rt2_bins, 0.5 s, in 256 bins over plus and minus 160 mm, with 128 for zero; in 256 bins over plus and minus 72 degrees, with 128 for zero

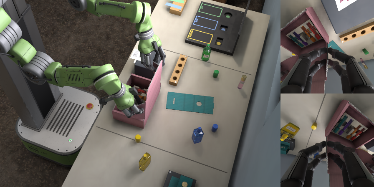R 588 -169 957, 36 21 -91, -50 87 0, 0, tips 18 -8 146, 18 6 146, -18 7 146, -18 -7 146. L 585 51 956, 37 -19 -91, 48 88 0, 0, tips 18 7 146, 18 -7 146, -18 -8 146, -18 6 146. Base. Camera 852 -795 2094, -20 51 -83, 93 37 0

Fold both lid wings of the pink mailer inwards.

0 125 143 128 128 128 71 255 128 128 128 128 128 128 128 128 128 128 128 128 125 113 128 127 128 184 255 128 128 128 128 128 128 128 128 128 128 128 128 128 128 128
